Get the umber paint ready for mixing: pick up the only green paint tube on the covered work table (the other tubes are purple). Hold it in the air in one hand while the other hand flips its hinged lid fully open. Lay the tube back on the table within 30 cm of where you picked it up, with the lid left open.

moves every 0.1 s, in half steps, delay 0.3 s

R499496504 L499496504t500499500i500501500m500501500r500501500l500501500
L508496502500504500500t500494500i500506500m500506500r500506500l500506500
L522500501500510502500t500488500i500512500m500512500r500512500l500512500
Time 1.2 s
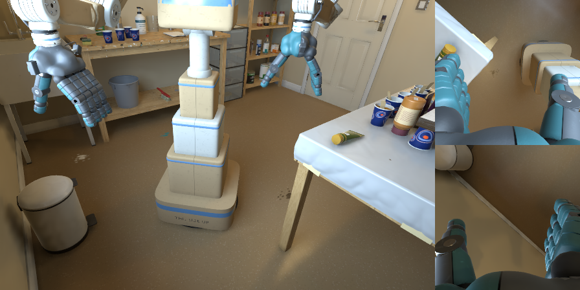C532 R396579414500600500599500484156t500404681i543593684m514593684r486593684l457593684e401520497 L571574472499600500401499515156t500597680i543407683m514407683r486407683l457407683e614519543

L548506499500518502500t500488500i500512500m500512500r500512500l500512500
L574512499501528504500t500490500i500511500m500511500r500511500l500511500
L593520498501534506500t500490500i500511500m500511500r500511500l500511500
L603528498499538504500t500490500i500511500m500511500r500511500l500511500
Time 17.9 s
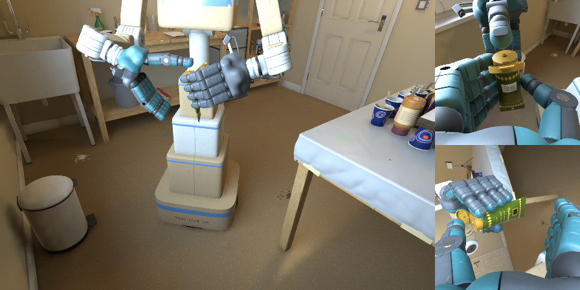C532 R465570442588547495453588503156t500404680i543593684m514593684r486593684l457593684e412550527 L485569440409539512516507598042t500538680i543470683m514470683r486470683l457470683e561550514

R414536508 L604504523509486478500
R414540506 L613506525510484476500
R416540507500502502500 L615508526510482476500
R416540507 L613512525510484476500
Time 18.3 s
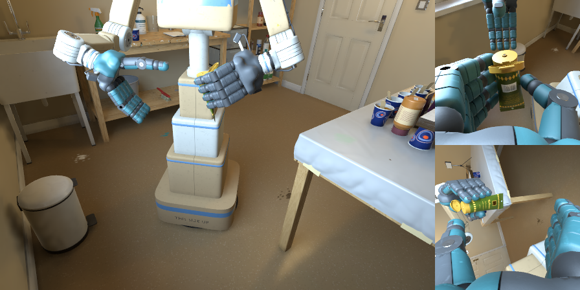C532 R446575443588547495453588503156t500404680i543593684m514593684r486593684l457593684e398548529 L499571443413548507509502600042t500538680i543470683m514470683r486470683l457470683e570549519

R428536508 L613514525510484476500
R447524506 L614518523508484475500
R470512503 L614520523508484475500
R487502503 L613520525508484473500
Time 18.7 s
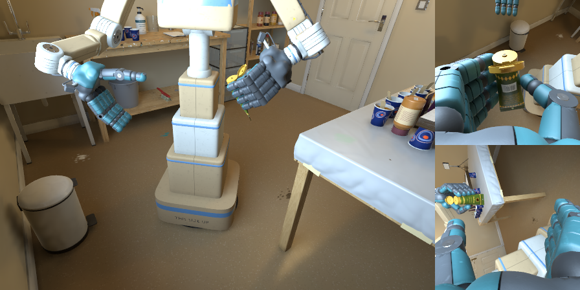C532 R428585444588547495453588503156t500404680i543593684m514593684r486593684l457593684e387544529 L525574447423564500495494600042t500538680i543470683m514470683r486470683l457470683e591541528

L611522525508486473500
L611526525508486473500
L610528522508486473500
R500498502 L610530522508486473500
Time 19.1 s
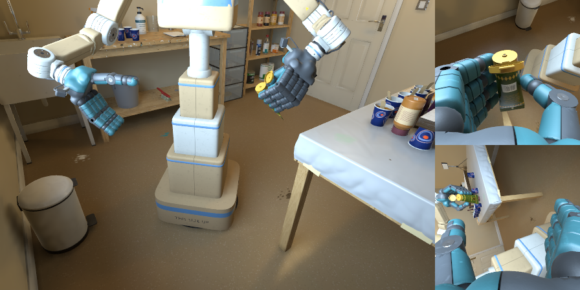C532 R422587445588547495453588503156t500404680i543593684m514593684r486593684l457593684e384541527 L551579452438578496481490598042t500538680i543470683m514470683r486470683l457470683e607528536

L612532523507486473500
L609534524506488475500
L609536524507488473500
L606538523505488472500
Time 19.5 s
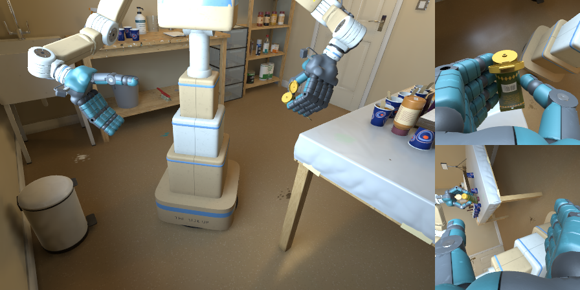C532 R422588445588547495453588503156t500404680i543593684m514593684r486593684l457593684e384541528 L576587456455589495468489594042t500538680i543470683m514470683r486470683l457470683e615518541

L606540521505490472500
L606542521507490473500
L606544521505490472500
L602546520505490472500
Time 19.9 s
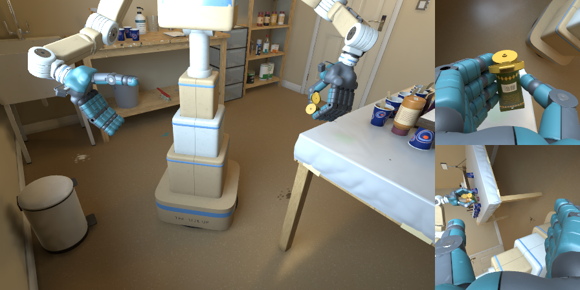C532 R422588445588547495453588503156t500404680i543593684m514593684r486593684l457593684e384541527 L601597461473596496458492590042t500538680i543470683m514470683r486470683l457470683e618513545

L588548519504492476500
L569554514502494482500
L545554511501496486500
L518550504
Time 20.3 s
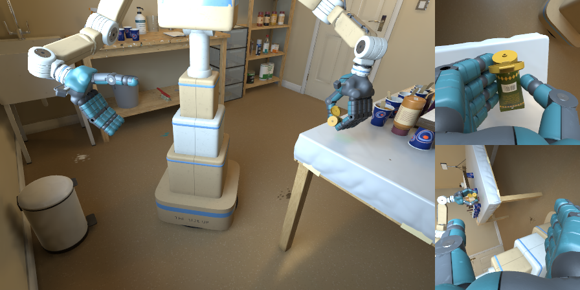C532 R422588445588547494453588503156t500404680i543593684m514593684r486593684l457593684e384541528 L625608465492600499450497586042t500538680i543470683m514470683r486470683l457470683e617516544

L501540502
L496530501
L497518503
L497508503
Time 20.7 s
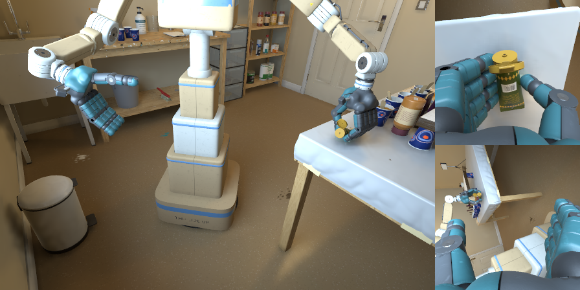C532 R422588445588547494453588503156t500404680i543593684m514593684r486593684l457593684e384541528 L634620466499600501448499585042t500538680i543470683m514470683r486470683l457470683e612523541

L498500501499500498500
hold
L498498501
hold
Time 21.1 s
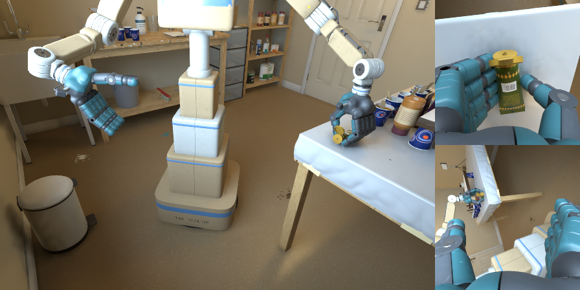C532 R422588445588547494453588503156t500404680i543593684m514593684r486593684l457593684e384541528 L634625466500600500448499585042t500538680i543470683m514470683r486470683l457470683e609526540

hold
Lt500497500i500501500m500501500r500501500l500501500
Lt500501500i500499500m500499500r500499500l500499500
hold
Lt500502500i500498500m500498500r500498500l500498500
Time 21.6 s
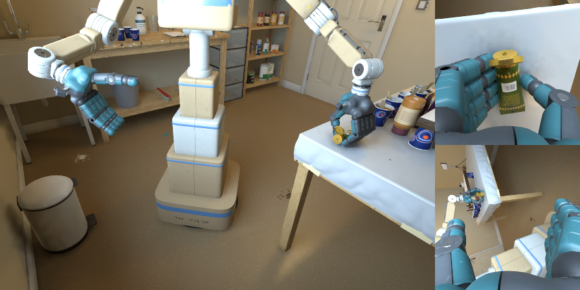C532 R422588445588547495453588503156t500404680i543593684m514593684r486593684l457593684e384541527 L634625466500600500448500585042t500538680i543470683m514470683r486470683l457470683e609526540

Lt500502500i500498500m500498500r500498500l500498500
Lt500503500i500497500m500497500r500497500l500497500
Lt500509500i500491500m500491500r500491500l500491500
Lt500510500
Lt500511500
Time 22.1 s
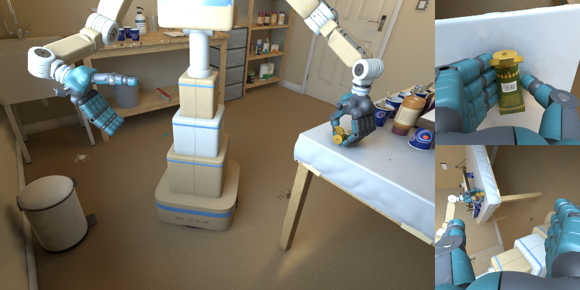C532 R422588445588547495453588503156t500404680i543593684m514593684r486593684l457593684e384541527 L634625466500600500448500585046t500539680i543467683m514467683r486467683l457467683e609526539

Lt500509500i500497500m500497500r500497500l500497500
L498492501t500511500i500495500m500495500r500495500l500495500
L498482501t500516500i500490500m500490500r500490500l500490500
L498466501t500515500i500485500m500485500r500485500l500485500
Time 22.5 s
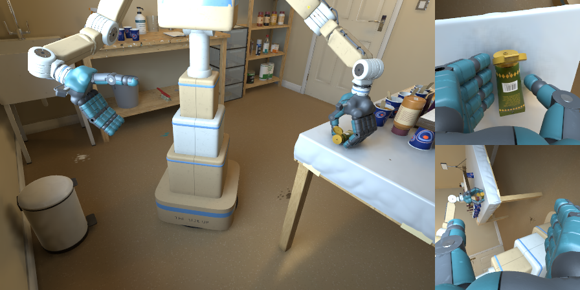C532 R422588445588547495453588503156t500404680i543593684m514593684r486593684l457593684e384541527 L634625466500600500448500585061t500546680i543459684m514459684r486459684l457459684e609526540

L497450503t500514500i500483500m500483500r500483500l500483500
L495436505t500509500i500486500m500486500r500486500l500486500
L492426506t500504500
L487416511
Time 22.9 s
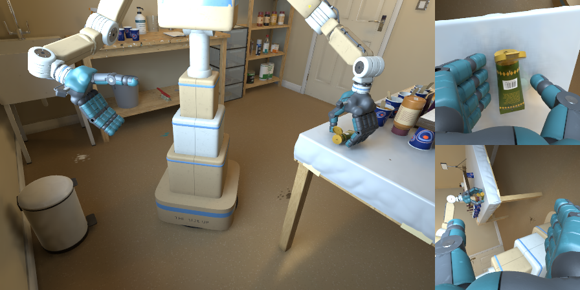C532 R422588445588547495453588503156t500404680i543593684m514593684r486593684l457593684e384541527 L634621466501600500448500585084t500560680i543450684m514450684r486450684l457450684e611524541

L481406518
L476402521
L474406521
L479424518
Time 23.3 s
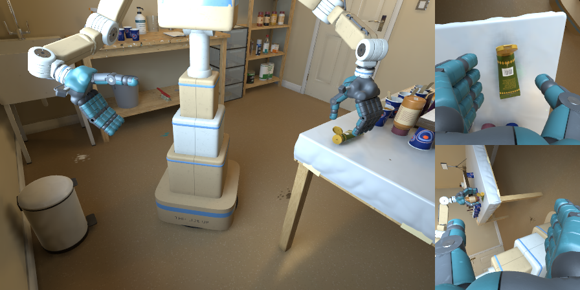C532 R422588445588547495453588503156t500404680i543593684m514593684r486593684l457593684e384541527 L632606467501600499448501585104t500567680i543437684m514437684r486437684l457437684e618513546

L485446513
L492468508501500504500
L497484505
hold
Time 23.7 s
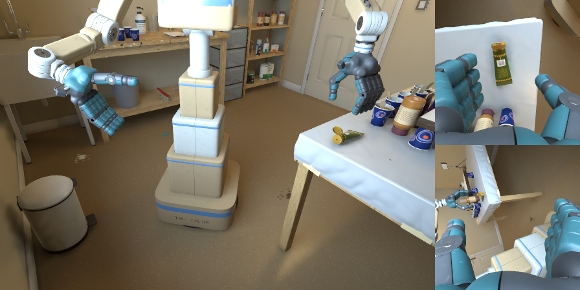C532 R422588445588547495453588503156t500404680i543593684m514593684r486593684l457593684e384541527 L628587471502600499448501585105t500567680i543436684m514436684r486436684l457436684e627491550

hold
hold
hold
hold
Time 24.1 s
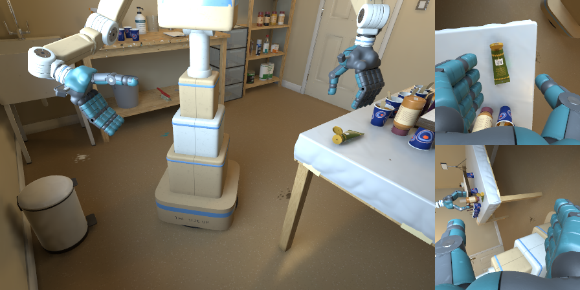C532 R422588445588547495453588503156t500404680i543593684m514593684r486593684l457593684e384541527 L627584472500600500448500585105t500567680i543436684m514436684r486436684l457436684e628485549

L497492503
hold
hold
hold
hold
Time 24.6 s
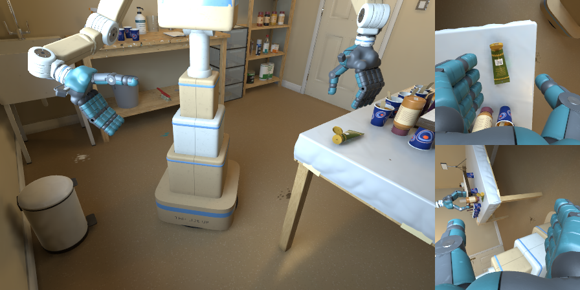C532 R422588445588547495453588503156t500404680i543593684m514593684r486593684l457593684e384541527 L627583472500600500448500585105t500567680i543436684m514436684r486436684l457436684e628484549

hold
hold
hold
hold
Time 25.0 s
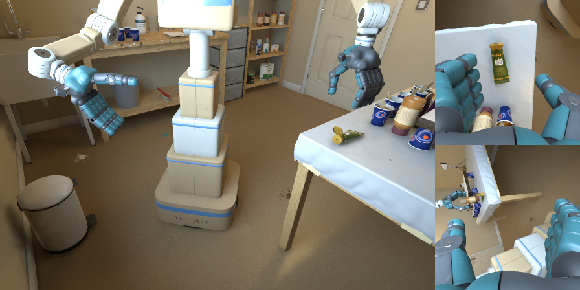C532 R422588445588547495453588503156t500404680i543593684m514593684r486593684l457593684e384541527 L627583472500600500448500585105t500567680i543436684m514436684r486436684l457436684e628484549

hold
hold
hold
hold
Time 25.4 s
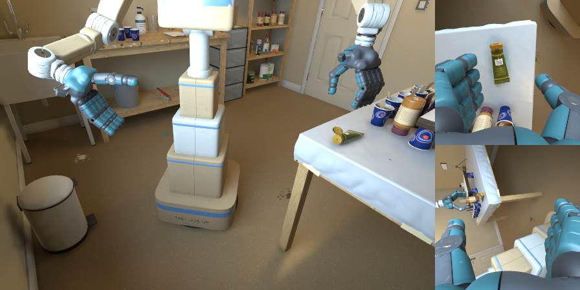C532 R422588445588547495453588503156t500404680i543593684m514593684r486593684l457593684e384541527 L627583472500600500448500585105t500567680i543436684m514436684r486436684l457436684e628484549

done
